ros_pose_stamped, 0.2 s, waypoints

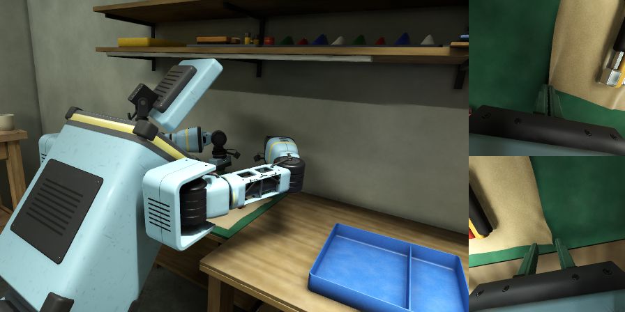R 642 -197 36, -4 0 -100, 100 0 -4, 34. L 635 45 21, -1 -13 -99, -100 0 1, 2. Base. Camera -428 -712 513, 81 53 -27, 56 -83 5
right_pose: {position: {x: 0.6417, y: -0.1974, z: 0.0356}, orientation: {x: -0.705, y: -0.709, z: 0.015, w: 0.012}}
right_gripper: {position: 0.0341}
left_pose: {position: {x: 0.6350, y: 0.0448, z: 0.0209}, orientation: {x: 0.706, y: -0.705, z: 0.045, w: 0.050}}
left_gripper: {position: 0.0018}
base: {forward: 0.0000, left: 0.0000, turn_left: 0.000}

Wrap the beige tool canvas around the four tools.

right_pose: {position: {x: 0.6443, y: -0.1966, z: 0.0179}, orientation: {x: -0.705, y: -0.709, z: 0.014, w: 0.011}}
right_gripper: {position: 0.0312}
left_pose: {position: {x: 0.6352, y: 0.0448, z: 0.0214}, orientation: {x: 0.706, y: -0.705, z: 0.045, w: 0.050}}
left_gripper: {position: 0.0000}
base: {forward: 0.0000, left: -0.0001, turn_left: 0.000}
